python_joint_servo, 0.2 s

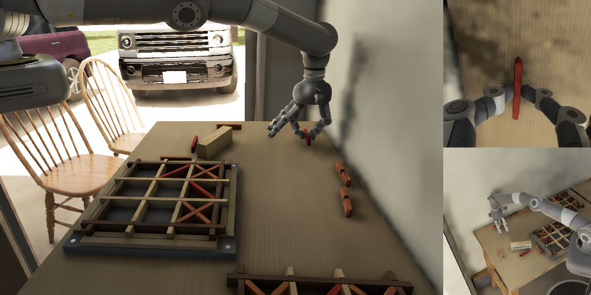R joints 28 84 35 32 -61 83 -170, 787 -242 39, 0 0 -100, -74 67 0, 6, tips 0 -16 176, 30 117 164, 0 14 178, -30 117 164. Torso joints 881. Base. Camera 92 -755 396, 51 74 -44, 82 -58 -3
arm.servo_j([0.481, 1.471, 0.609, 0.557, -1.069, 1.440, -2.975])
arm.gripper.move(0.006)
arm.move_thumb(0.000, -0.016, 0.176)
arm.move_index(0.030, 0.117, 0.164)
arm.move_middle(0.000, 0.014, 0.178)
arm.move_ring(-0.030, 0.117, 0.164)
torso.move(0.881)
base.move(0.000, 0.000, 0.000)

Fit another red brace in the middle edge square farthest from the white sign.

arm.servo_j([0.551, 1.346, 0.635, 0.748, -1.072, 1.405, -2.895])
arm.gripper.move(0.000)
arm.move_thumb(0.000, -0.013, 0.174)
arm.move_index(0.030, 0.113, 0.167)
arm.move_middle(0.000, 0.008, 0.176)
torso.move(0.880)
